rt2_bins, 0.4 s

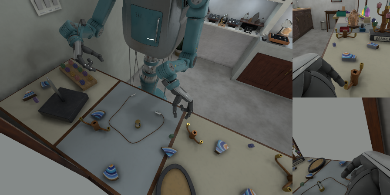R 498 -34 1025, -25 83 -51, 95 30 2, 41, tips 16 8 120, 15 85 121, 6 44 74. L 458 399 896, 59 24 -77, 39 -92 2, 20, tips 15 -22 124, 15 -71 125, 6 -44 75. Base. Camera 832 396 1415, -57 -28 -77, -50 86 6

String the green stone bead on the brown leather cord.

0 119 152 97 108 115 165 210 129 138 124 129 117 124 128 128 128 174 116 118 118 155 169 202 128 128 128 128 128 128 128 128 128 128 128 128
